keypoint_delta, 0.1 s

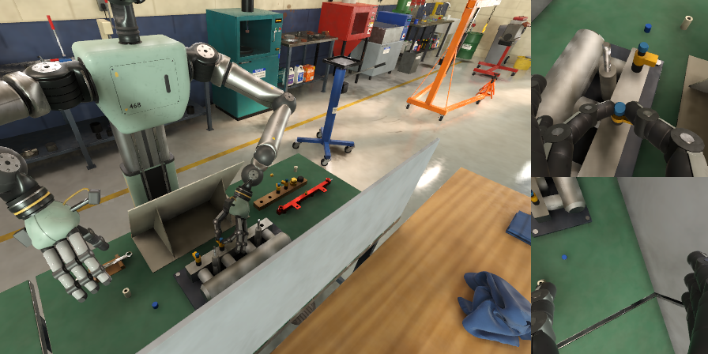R -313 482 316, 48 87 -14, 38 -36 -85, 126, tips 0 -75 145, 23 74 147, 0 74 147, -23 74 147. L -108 715 577, -39 66 -64, -85 0 53, 7, tips 0 13 144, 23 -78 145, 0 -11 146, -23 -78 145. Base. Camera 833, 3 61 79, 100 -5 0

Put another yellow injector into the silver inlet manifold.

R500500500t500500500i500500500m500500500r500500500 L499500500507501496495501503t500485493i500500500m500522489r500500500 B500500500
